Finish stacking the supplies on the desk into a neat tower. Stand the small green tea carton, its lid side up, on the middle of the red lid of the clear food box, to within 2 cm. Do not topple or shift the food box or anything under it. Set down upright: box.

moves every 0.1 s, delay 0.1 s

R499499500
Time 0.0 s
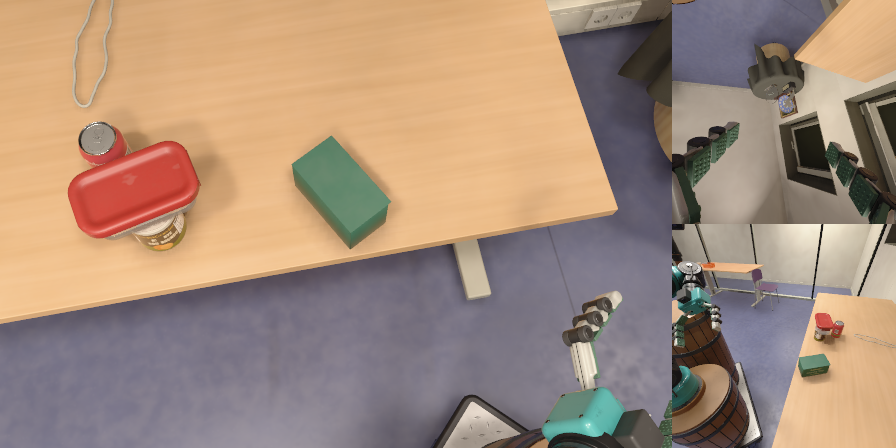C569 R573671280558546567442465574116

R497501502501500502500
R493505506501501505500
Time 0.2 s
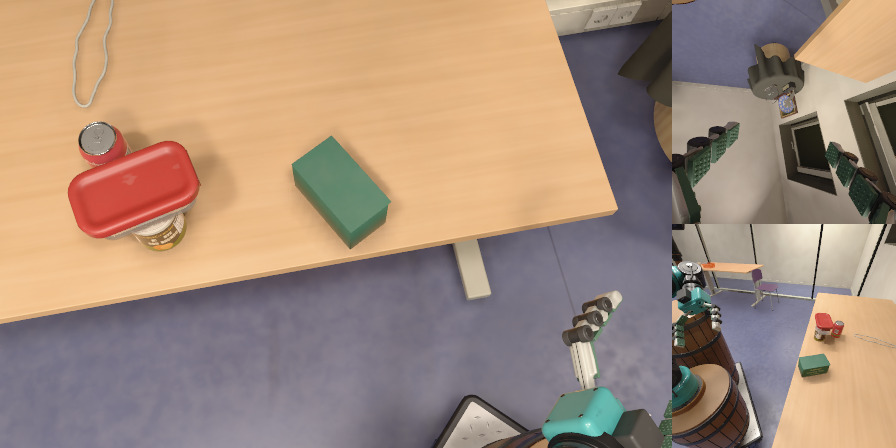C569 R572671281558546567442465574116

R488509512502501509500
R484512516503501513500
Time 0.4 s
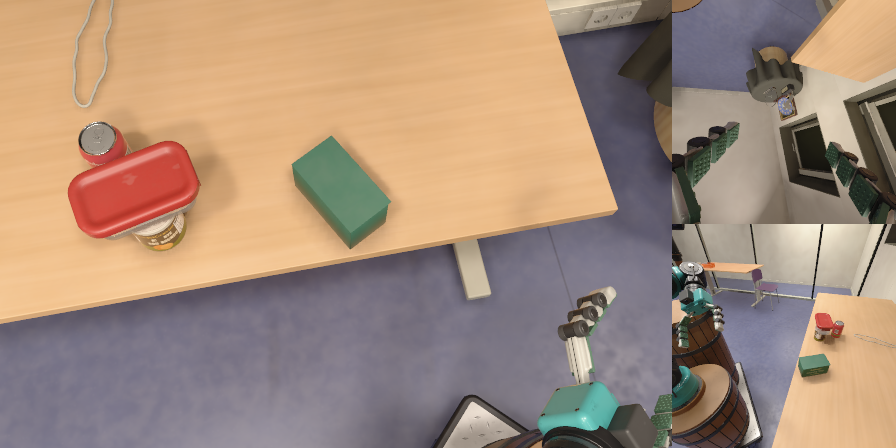C569 R571673283556548567445461574116

R481513519503502515500
R478513521503502517500
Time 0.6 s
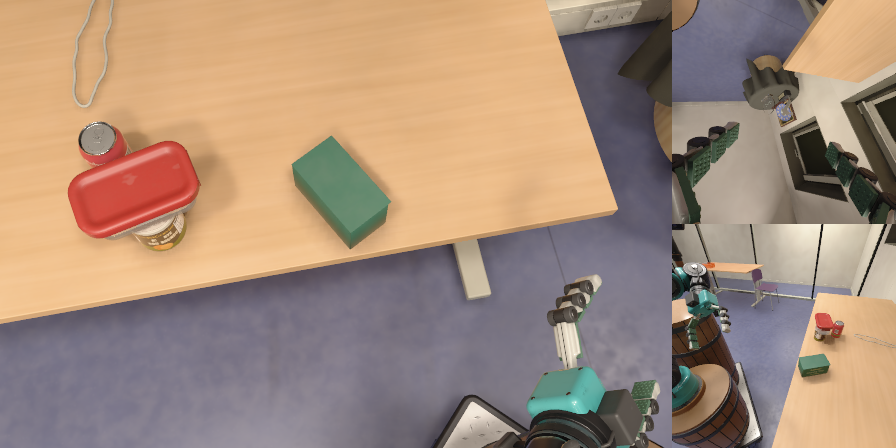C569 R567676286552552568450454573116

R477514521503502518500
R477514521503502518500
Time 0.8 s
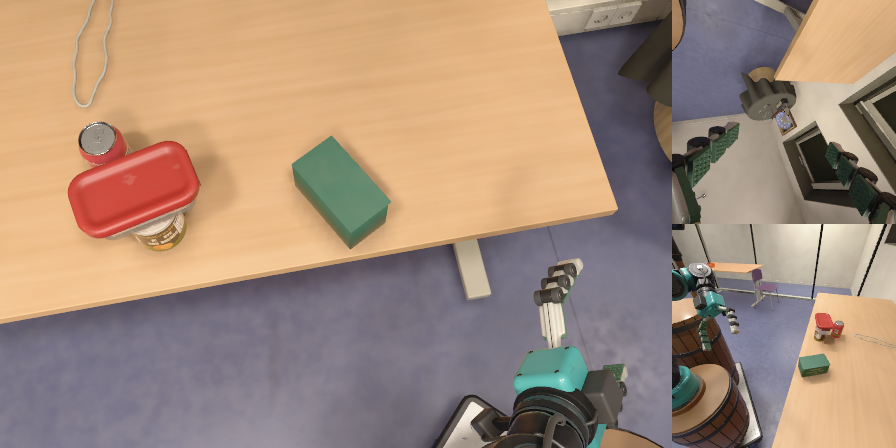C569 R562679291547556568458446573116

R477513521503501518500
R478513521503501519500
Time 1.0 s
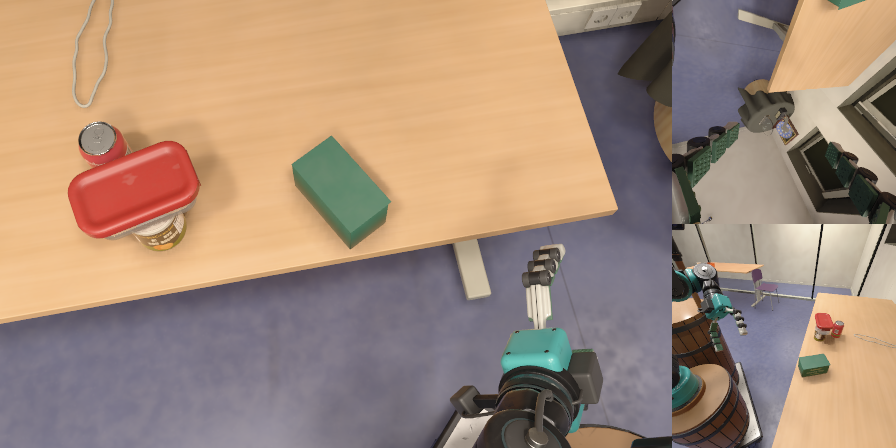C569 R557682296541561568468440573116

R478513521503502519500
R478513521502502518500
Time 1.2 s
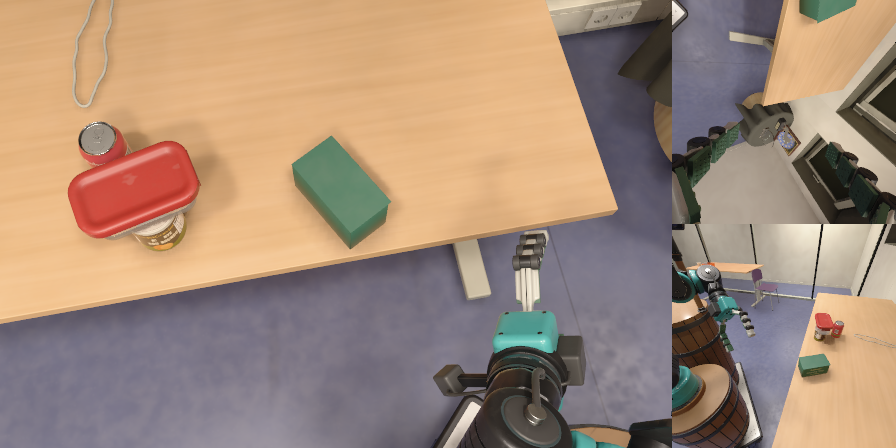C569 R553685301533564569478434572116

R478513520501502518500
R479513520501503519500
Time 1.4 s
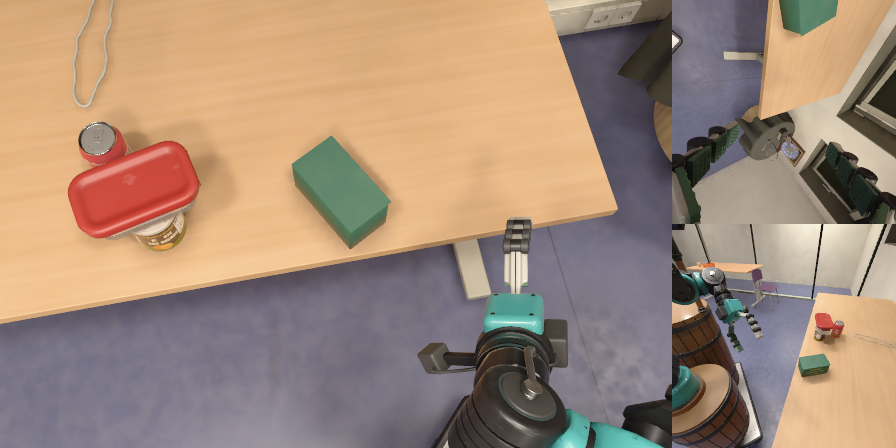C569 R548688306526567569488431571116

R478512520501503519500
R479513519500502518500
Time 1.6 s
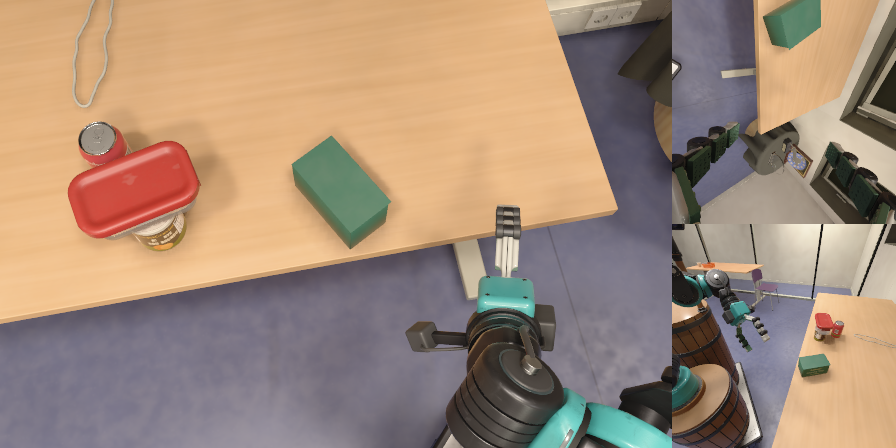C569 R543691310518570569500430571116

R479513519500503518500
R480513519500503518500
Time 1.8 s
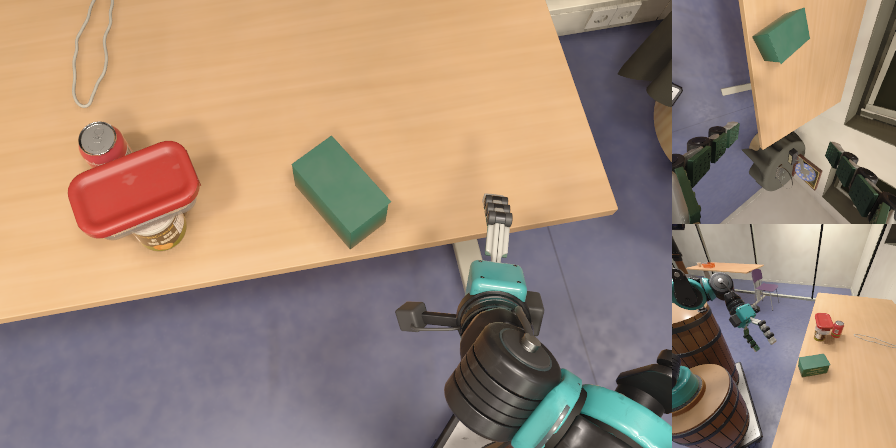C569 R539695315511572569511430571116

R480513519499503518500
R480514518498504518500
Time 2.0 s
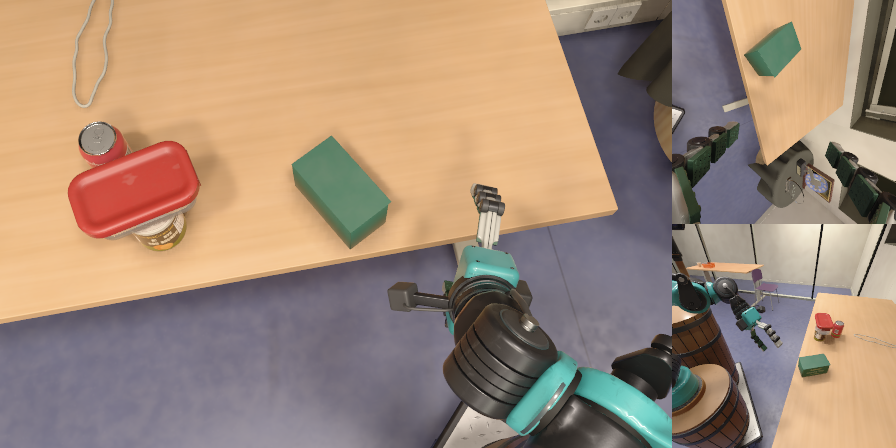C569 R533699320501573568525434571116

R481515518497504518500
R481515518497504518500
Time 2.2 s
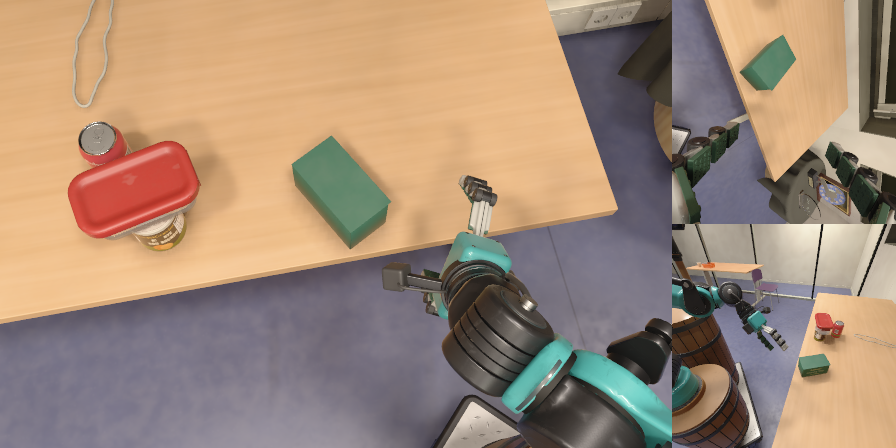C569 R530701324496574567533438571116

R482515517497504518500
R482516517496505517500
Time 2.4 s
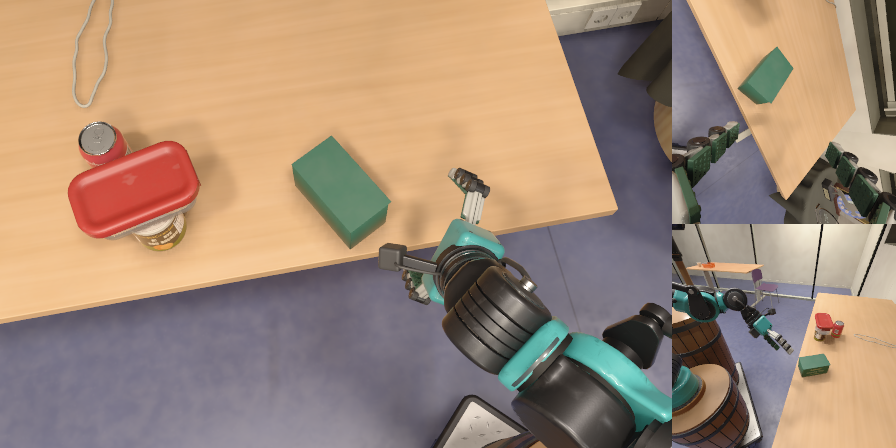C569 R526705328488574566544445571116

R483516517496505517500
R483517516495505517500
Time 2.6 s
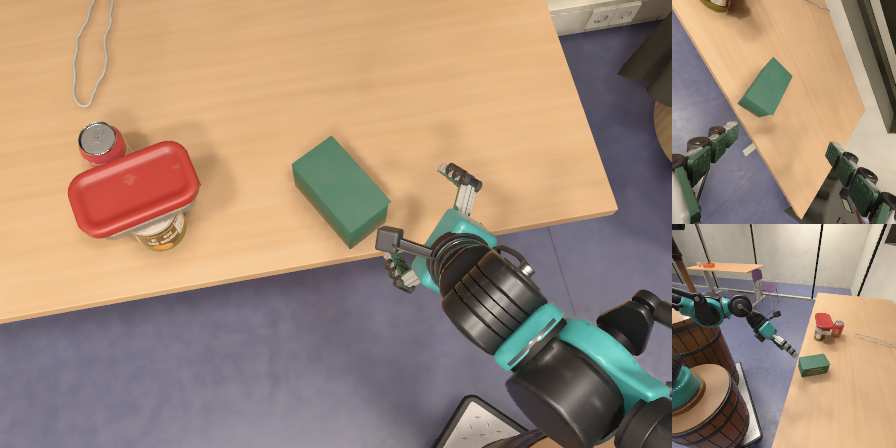C569 R522709332481574564553453570116

R484518515494505516500
R485518515494505516500
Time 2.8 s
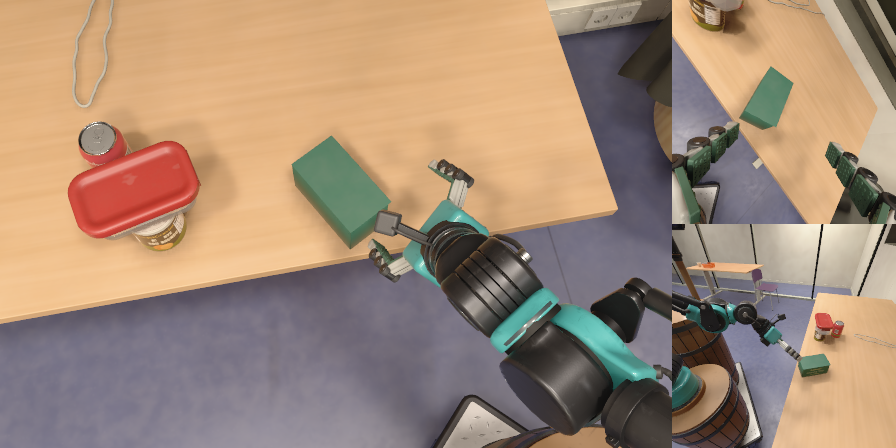C569 R518713335474574562562463570116

R486519515494506516500
R486520514493506515500
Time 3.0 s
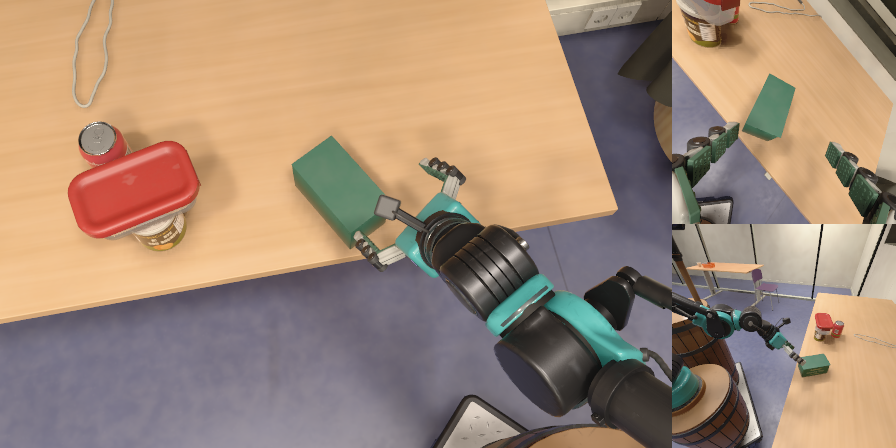C569 R515717339467573560568475568116

R488519513493505514500
R490516510494504512500
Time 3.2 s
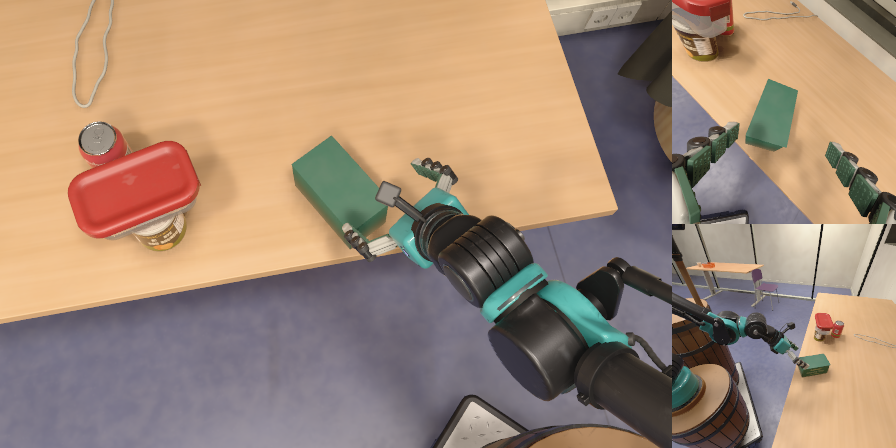C569 R512722342462572558574486566116

R493512507496503509500
R495508504497502506500
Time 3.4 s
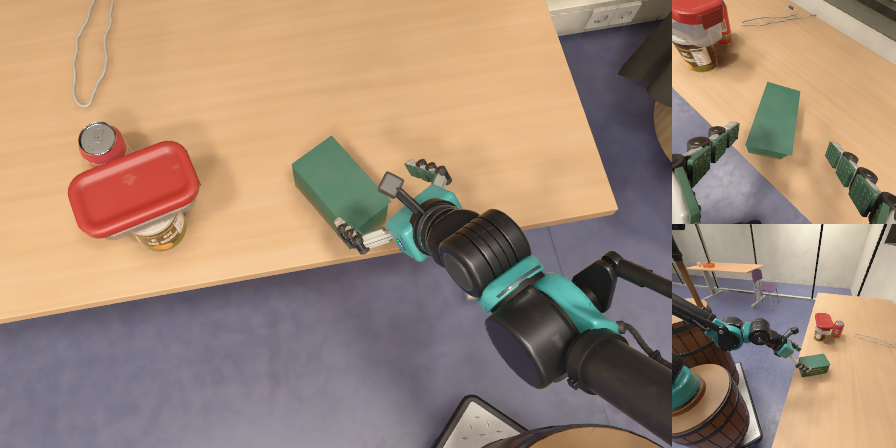C569 R510726345457571556577495564116

R498504501498501503500
R500501500
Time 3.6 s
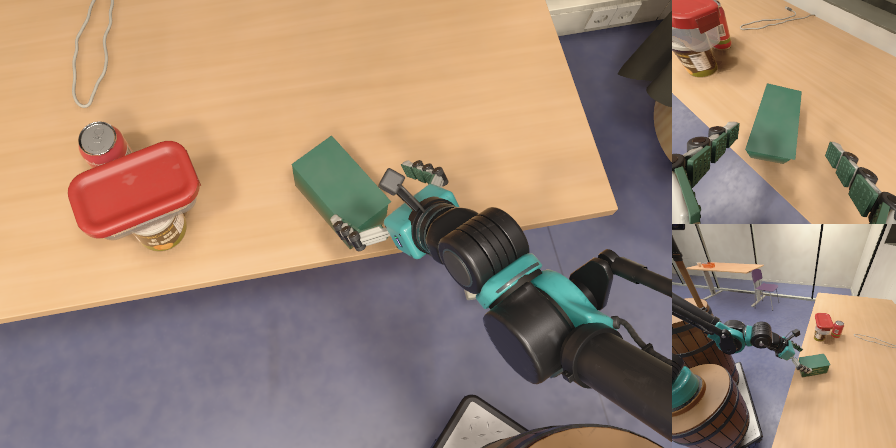C569 R509727345455570555578500563116

hold
hold
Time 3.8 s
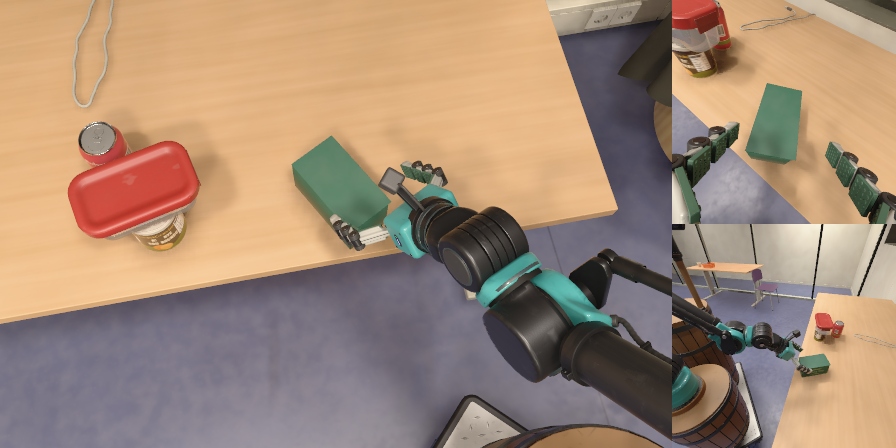C569 R509728345455570555578500563116

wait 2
R500498499
R500497499
hold
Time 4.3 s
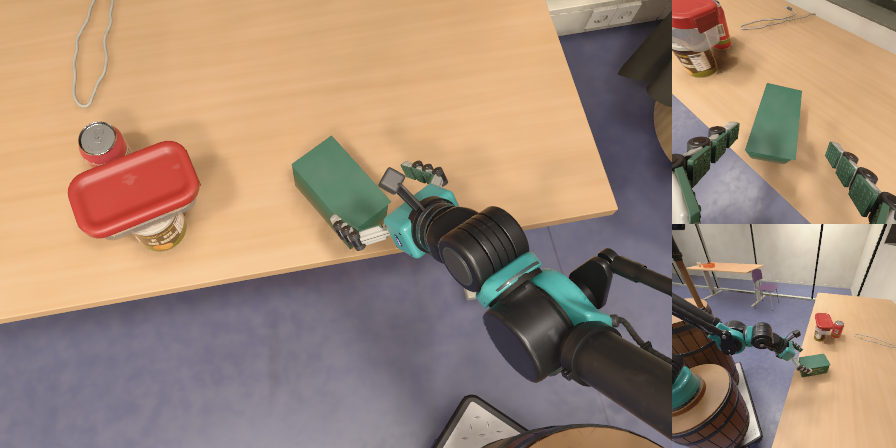C569 R509728345455571555578500563116

hold
R500501499
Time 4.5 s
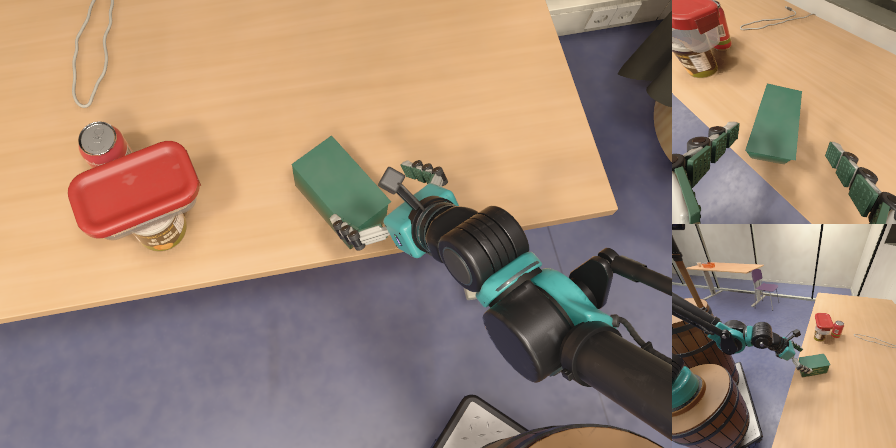C569 R509727345455571555578500563116

R493510501
R486520504500500500488
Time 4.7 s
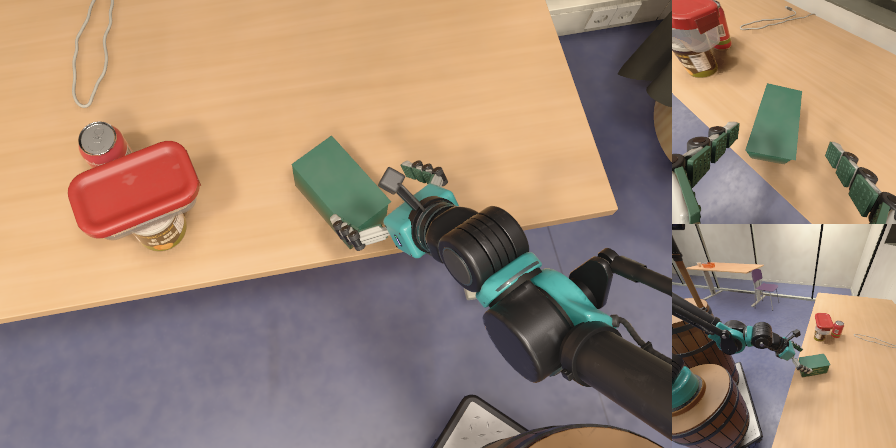C569 R509728345455571555578500563116

R484526508
R486527510500500500475
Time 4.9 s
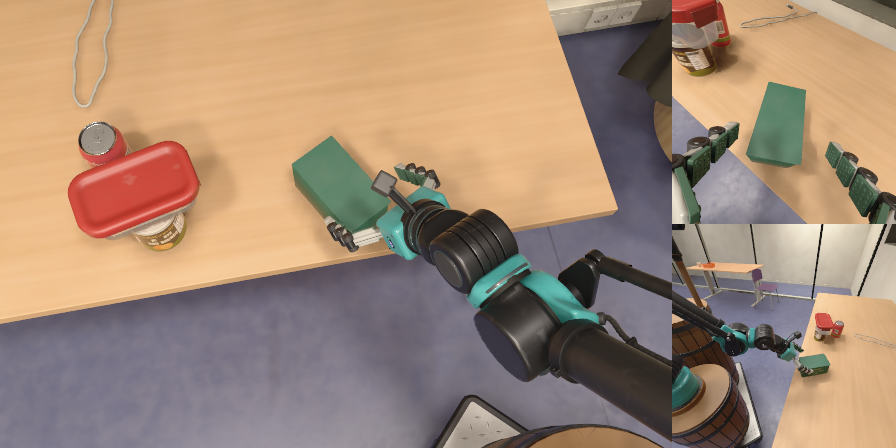C569 R506732346455570555578500563116

R490522510
R493515508
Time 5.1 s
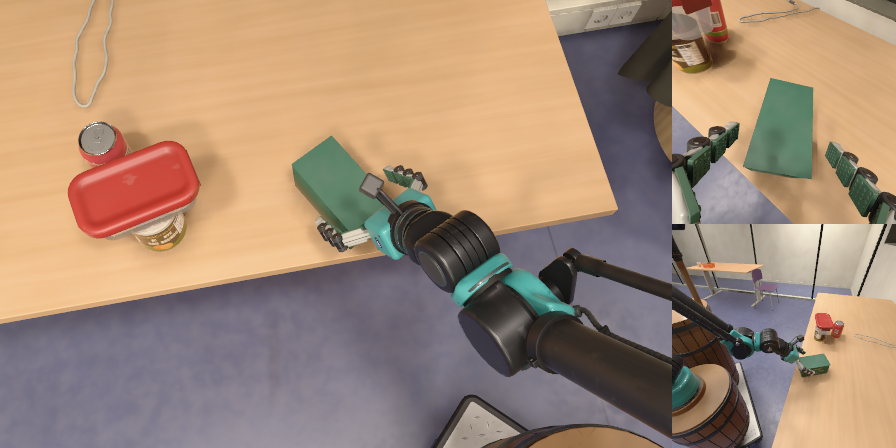C569 R502739349455570555578500563116

R497507503
hold
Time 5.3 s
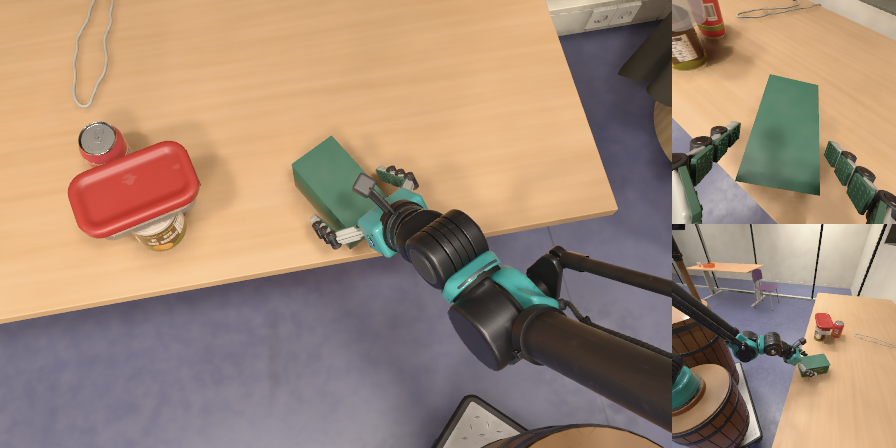C569 R501743351455570555578500563110

R501499499
R500499500500500500478
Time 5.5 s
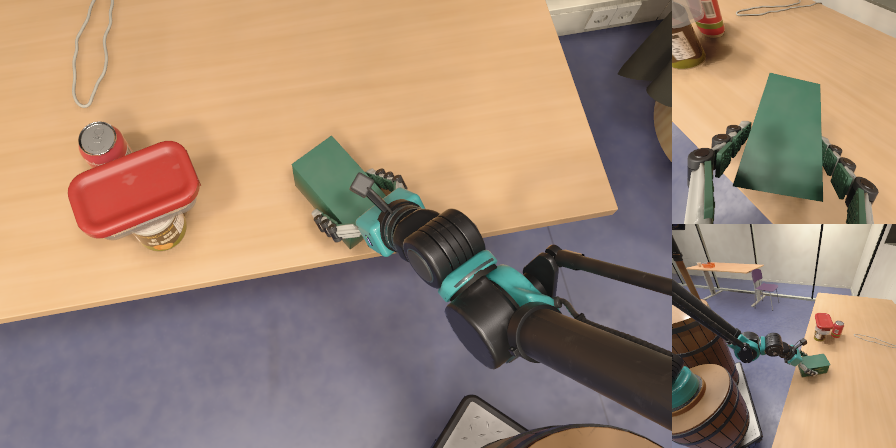C569 R500743351455570555578500563091

hold
hold
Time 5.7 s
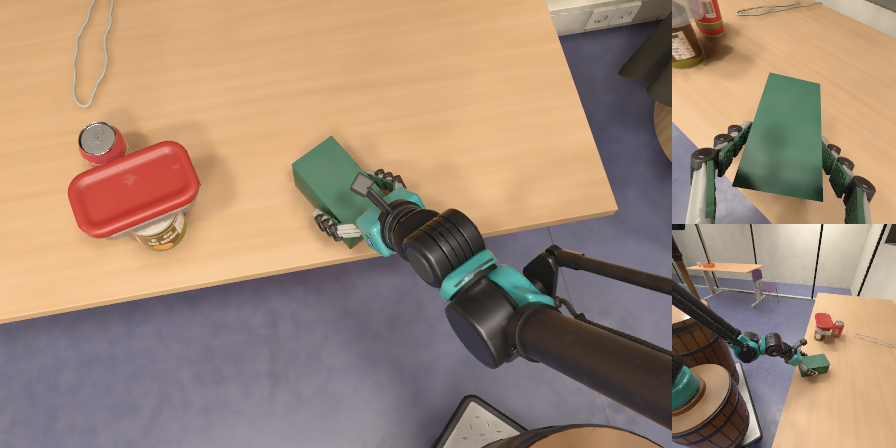C569 R500744351455570555578500563086

hold
R501498499
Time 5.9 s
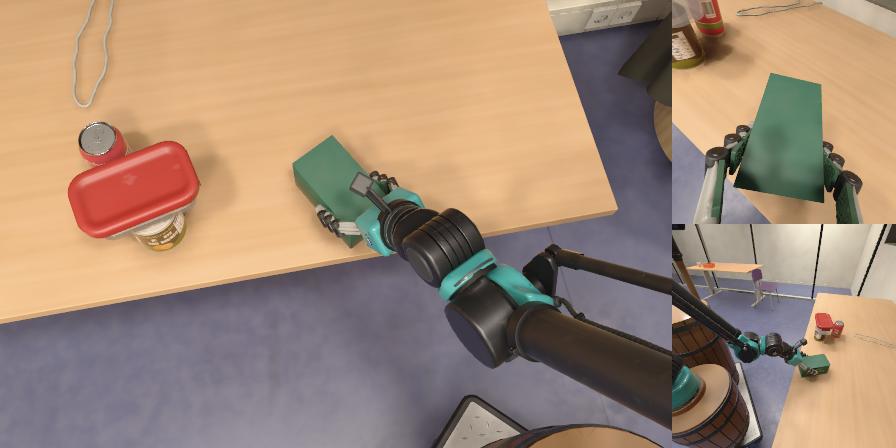C569 R500744351455570555578500563074

hold
hold
R500488499
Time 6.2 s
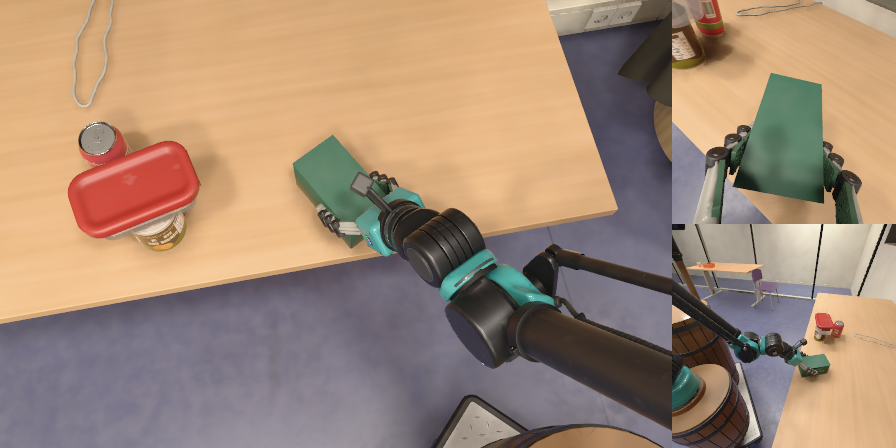C569 R500743351455570555578500563074

R500476499500498500500
R499464498500493500500
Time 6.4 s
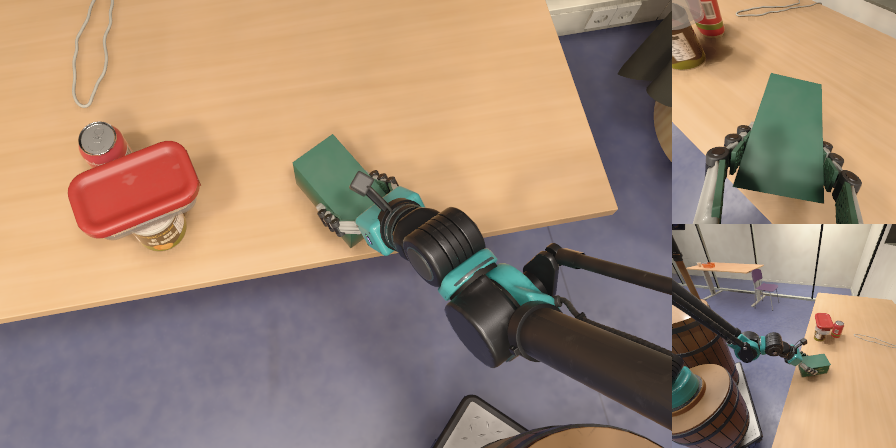C569 R500742351455571555578500563074

R496456498501489501500
R493450498501485501500
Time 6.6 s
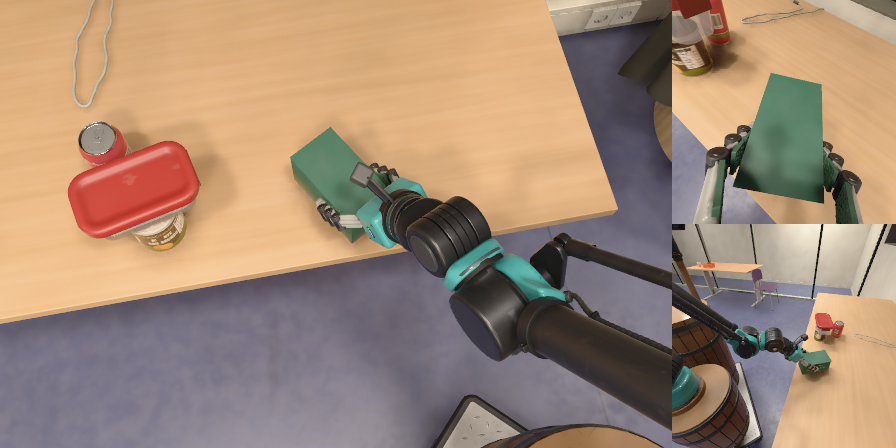C569 R500734351453571552575500567074

R490448498500482501500
R487450498500481502500
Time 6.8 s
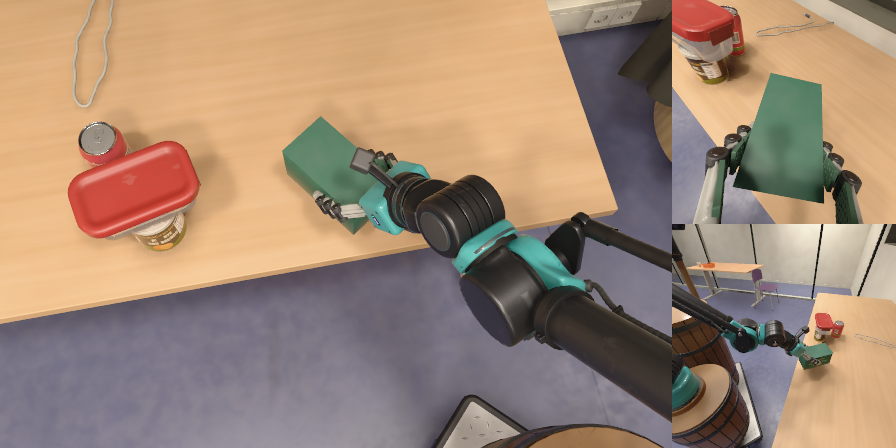C569 R498721351446571545564500577074

R483452498501481502500
R478456498501481501500
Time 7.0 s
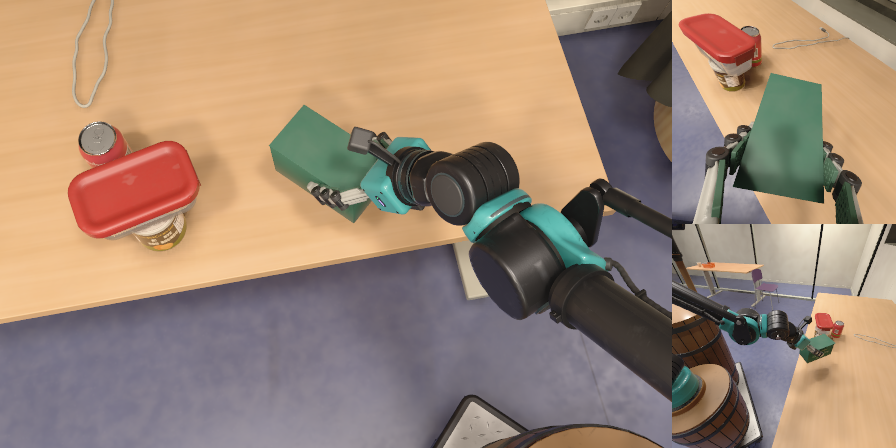C569 R495711350440571537553500585074

R474460497500481501500
R470464497500481502500
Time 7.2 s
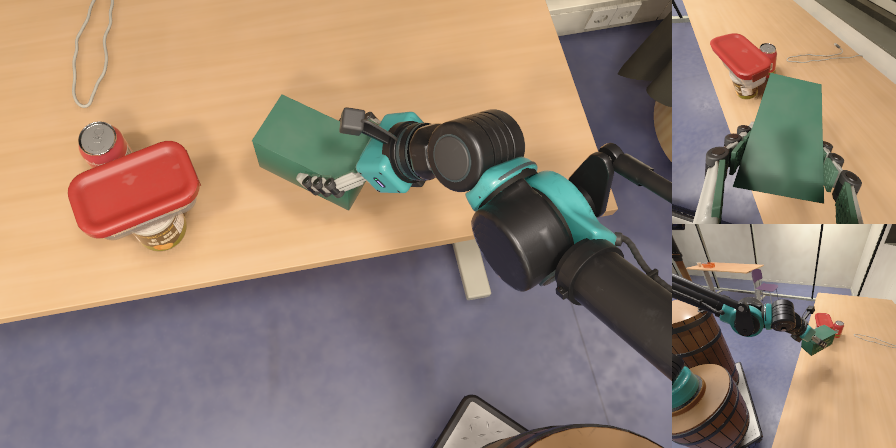C569 R490701350436571528540500592074

R466468497500481502500
R462474497500481501500
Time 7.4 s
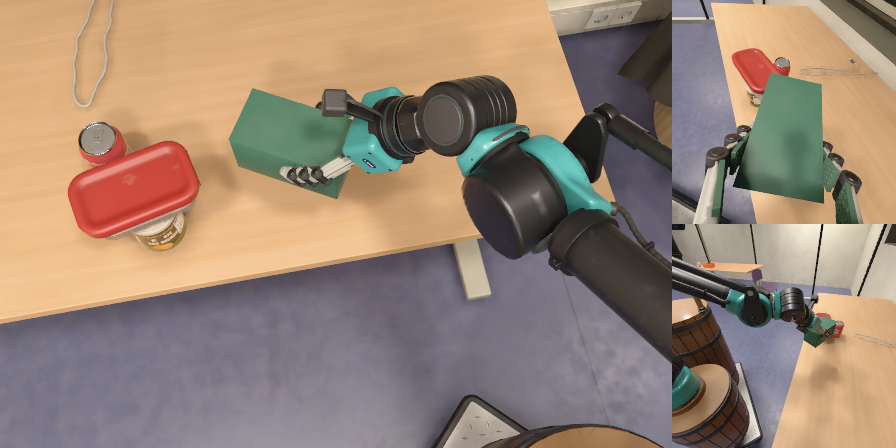C569 R485696350433571521530500595074

R460479496500481501500
R458484496500481501500
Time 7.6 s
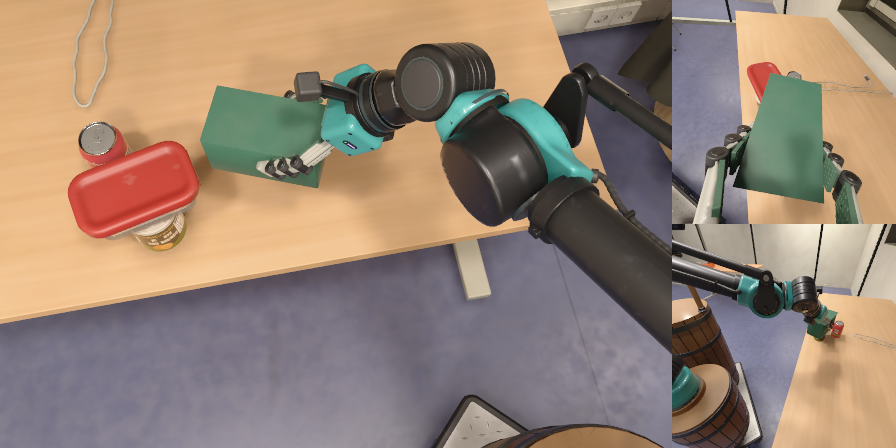C569 R477690349430571511516501599074

R456488496499481501500
R453492496499482501500
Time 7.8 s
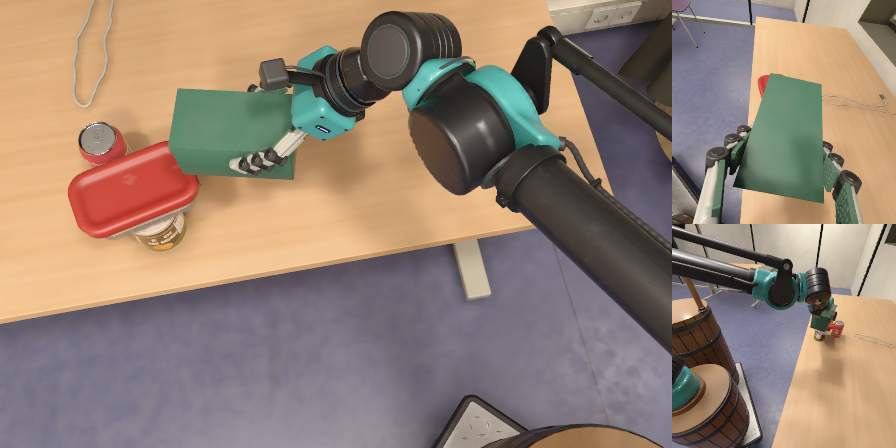C569 R468687348430571501502501600074

R452496496500482501500
R450502495500482501500
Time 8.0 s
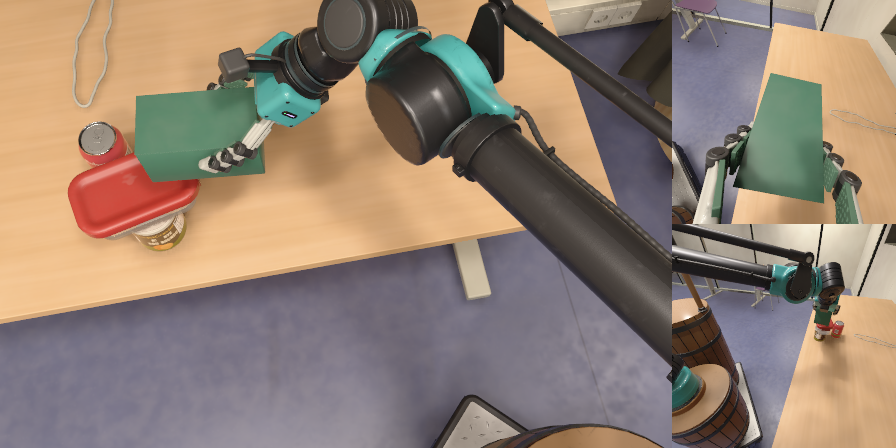C569 R457685348430571490488502599074

R450507495500482501500
R458512497500486501500
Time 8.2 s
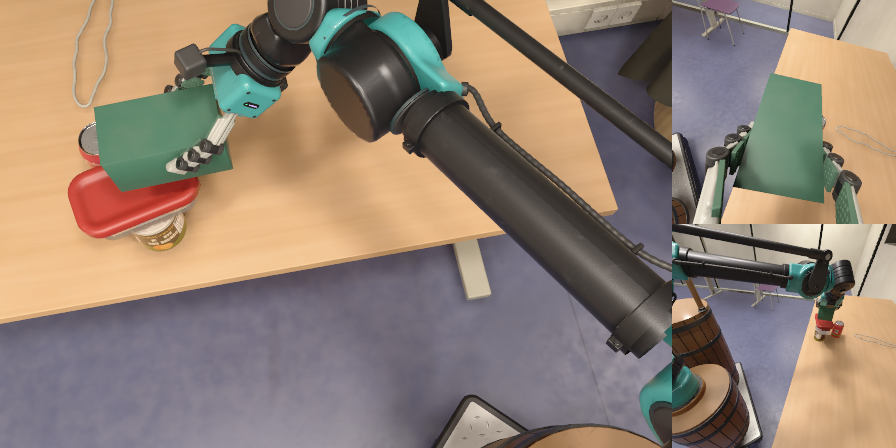C569 R446686347432571481474501597074

R469516497499490501500
R483516498499495501500
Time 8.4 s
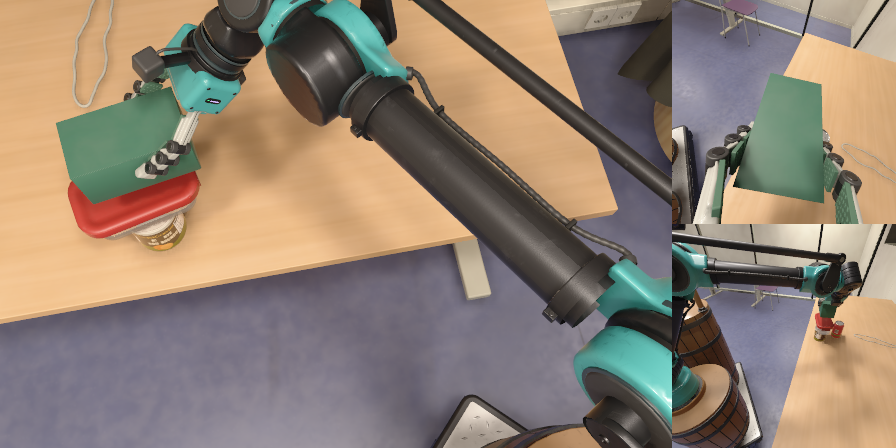C569 R436688346435571473463501593074

R492513498500498500500
R498507499
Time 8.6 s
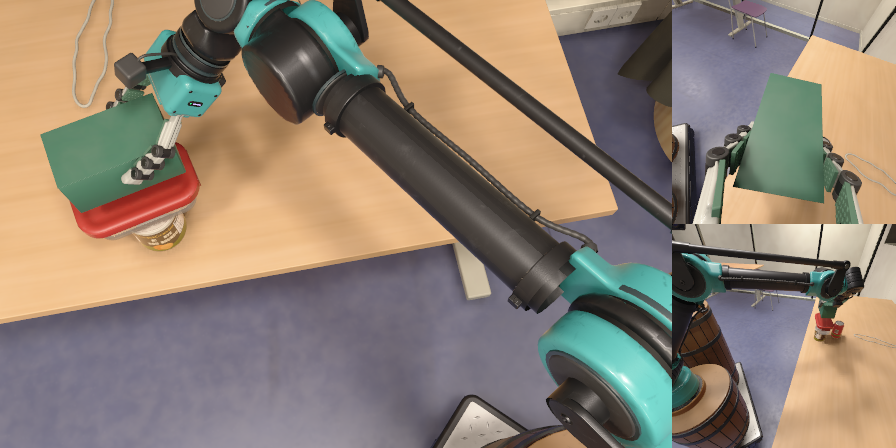C569 R432693346436570469458502591074

hold
R501498499
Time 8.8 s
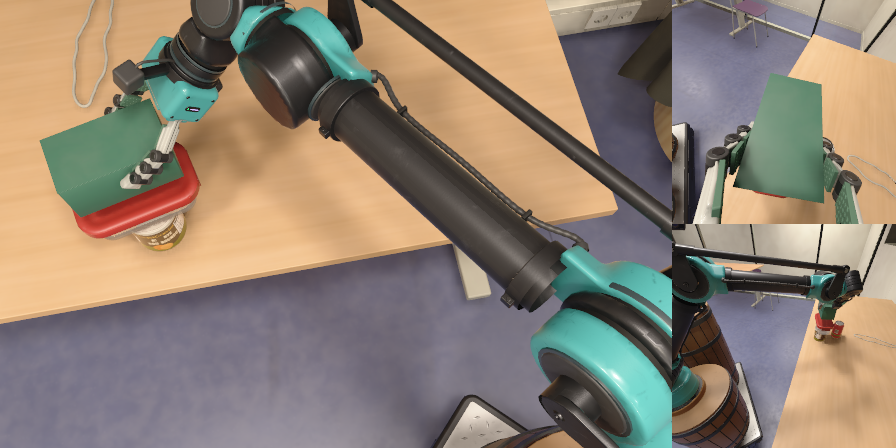C569 R431695346436570469458502591074

hold
hold
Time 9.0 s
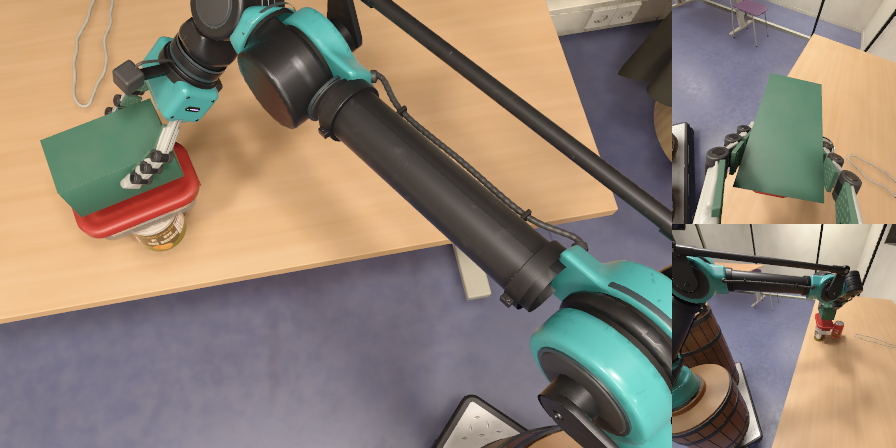C569 R431695346436570469458502591074

hold
R500507499
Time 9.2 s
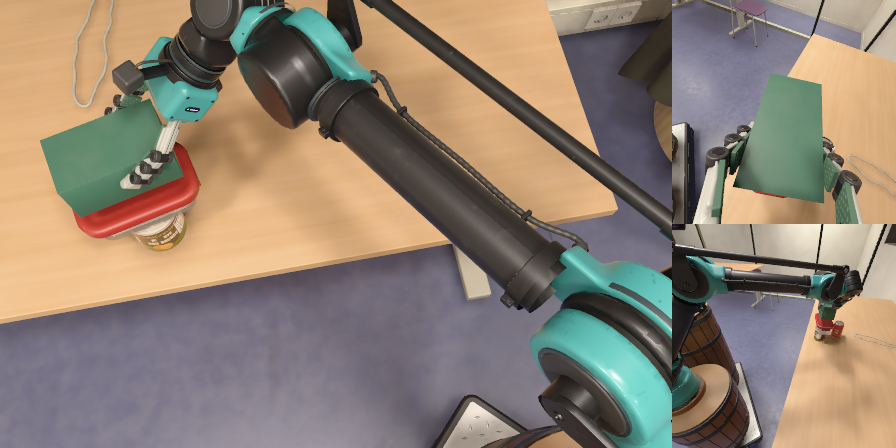C569 R431695346436570469458502591074

R500515500501500501500
R500517500
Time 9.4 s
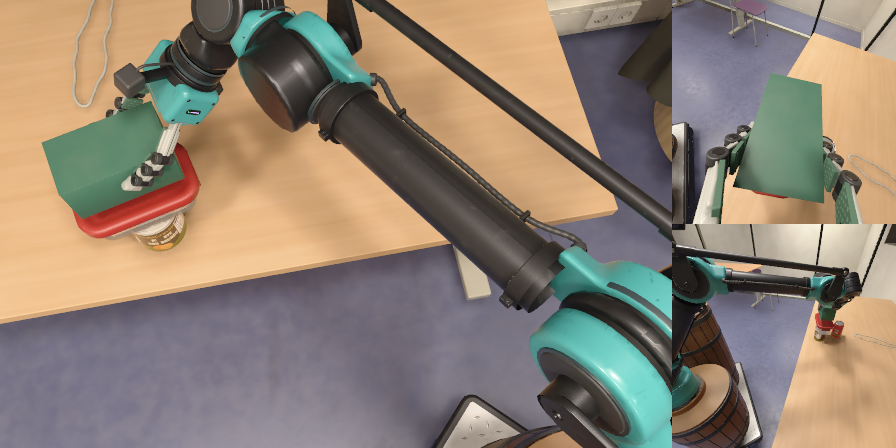C569 R431697346436570469458502591074

R501514499
R500511499
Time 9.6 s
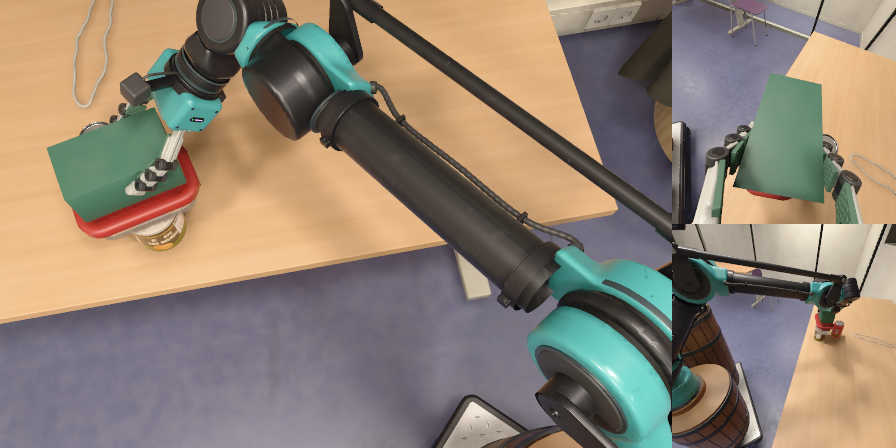C569 R431701346435570469458501591074

R500507499
R500504499
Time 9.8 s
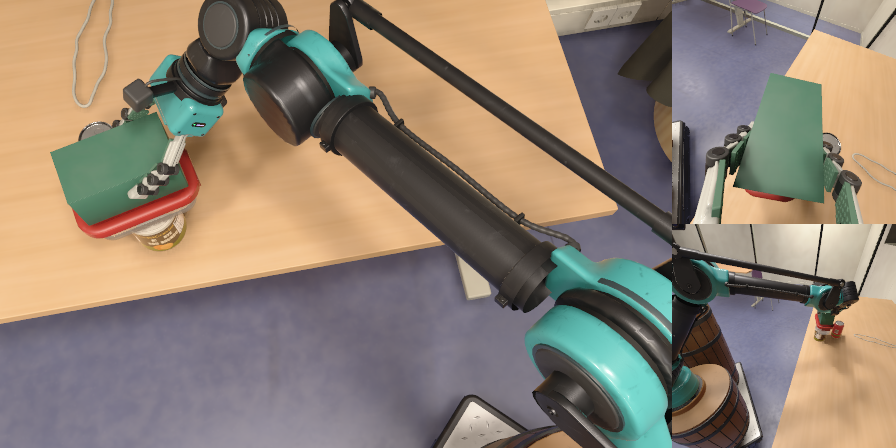C569 R431704346435570469458501591074

R500502499
R500501499
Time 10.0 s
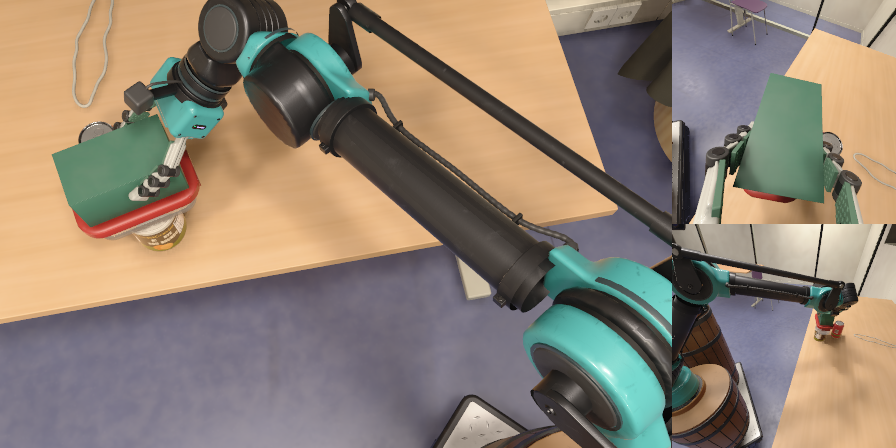C569 R430705346436570469458501591074

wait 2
R500498499
hold
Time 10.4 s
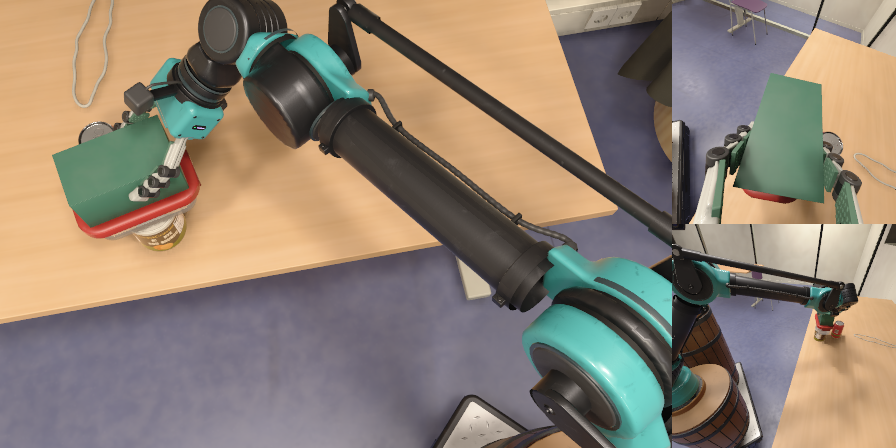C569 R430705346436570469458501591074

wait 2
R501499499500500500523
hold
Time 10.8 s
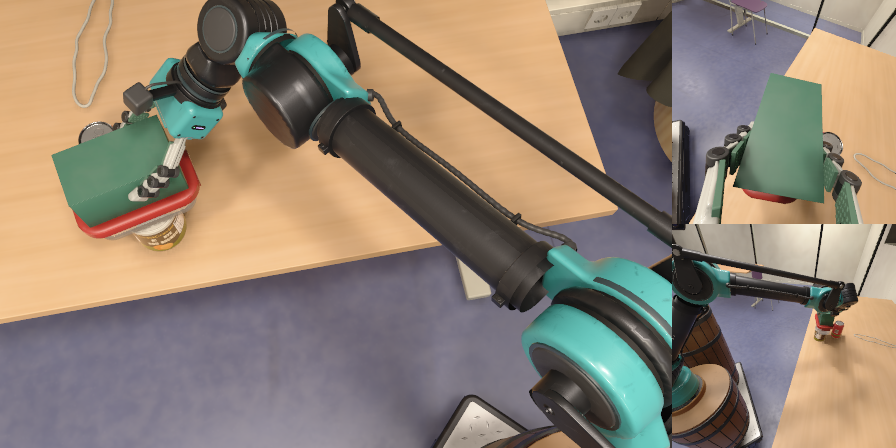C569 R430705346436570469458501591074

hold
hold
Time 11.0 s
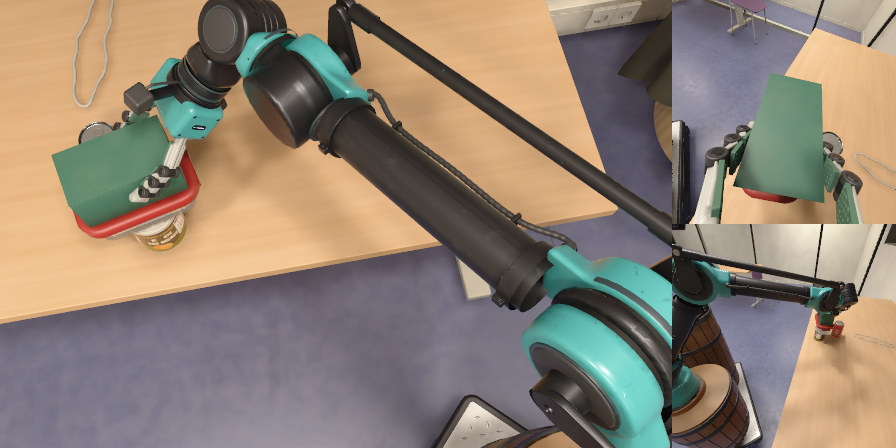C569 R430705346436570469458501591079

hold
hold
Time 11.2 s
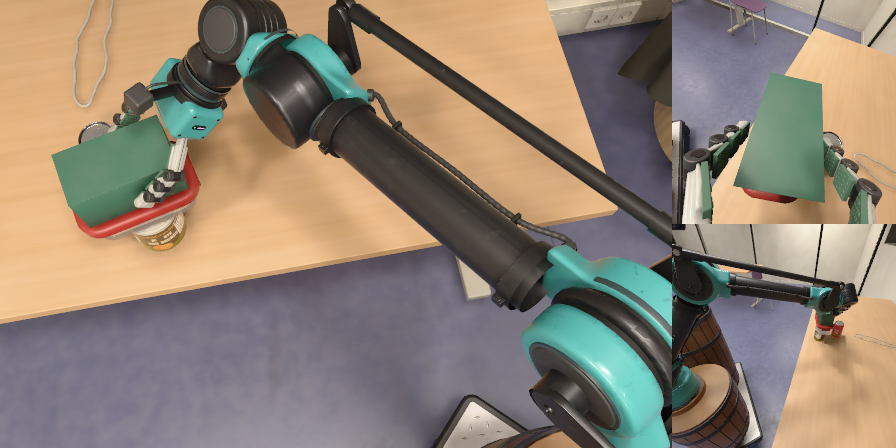C569 R430705346436570469458501591098

R501498499500500500518
R506491502
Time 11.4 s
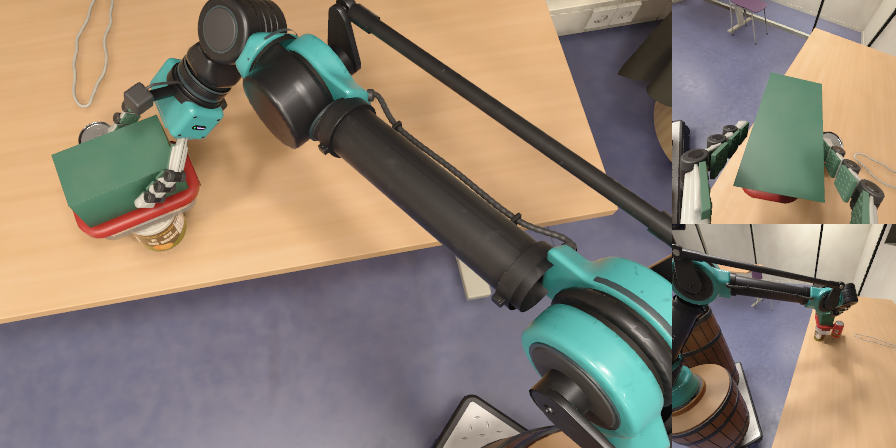C569 R430705346436570469458501591099

R514481505
R522470509
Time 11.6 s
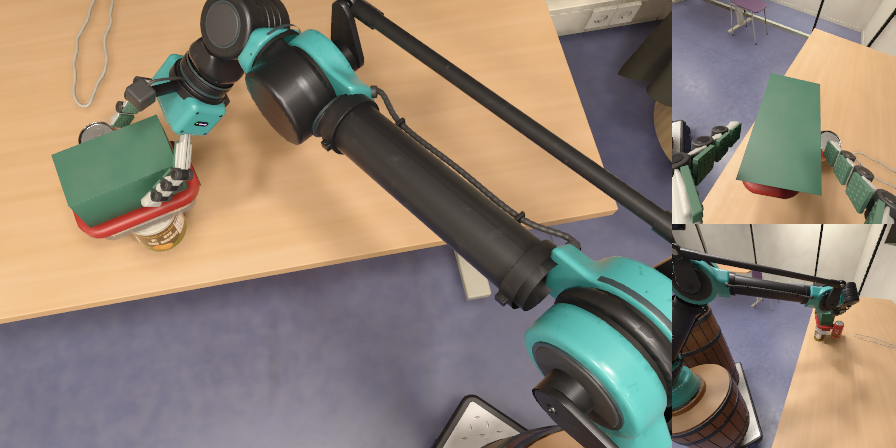C569 R432703347436570469458501591116

R528462511
R529460512
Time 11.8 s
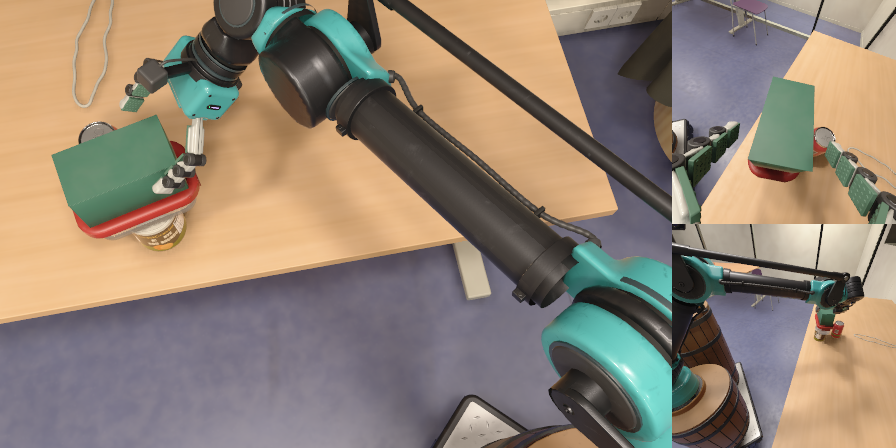C569 R438696349436570469458501591116

R526463511
R521469509
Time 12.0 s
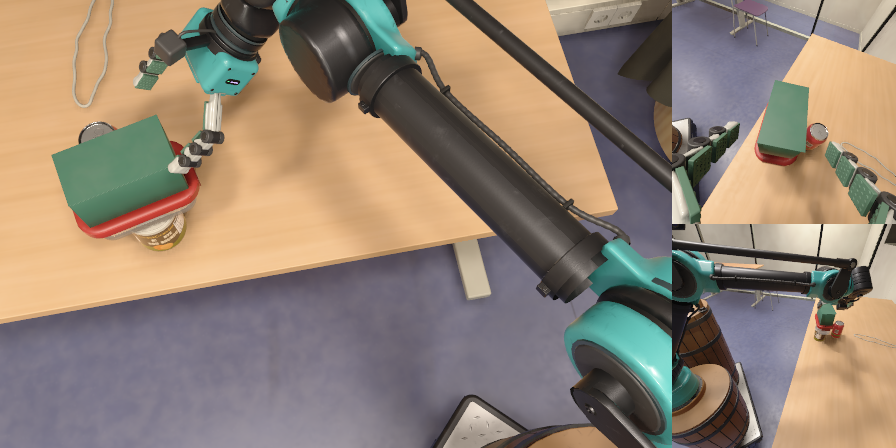C569 R444687352436570469458501591116

R517476506
R511485503
